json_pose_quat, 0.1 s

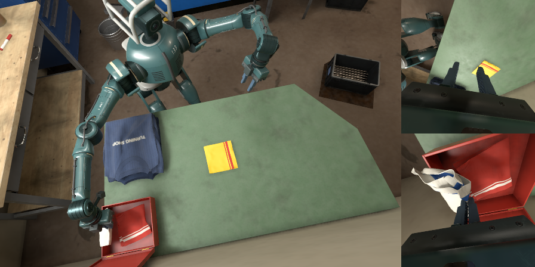R 554 -645 923, 24 -14 -96, 48 88 0, 4. L 484 198 1064, -5 -27 -96, 99 -17 -1, 40. Base. Camera 824 -266 1843, -34 18 -92, 63 77 -8
{"right": {"position": [0.554, -0.645, 0.923], "rotation": [0.137, 0.246, 0.959, -0.037], "gripper": 0.004}, "left": {"position": [0.484, 0.198, 1.064], "rotation": [0.086, 0.757, 0.639, -0.106], "gripper": 0.040}, "base": [0.000, 0.000, 0.000]}

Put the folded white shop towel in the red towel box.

{"right": {"gripper": 0.007}}
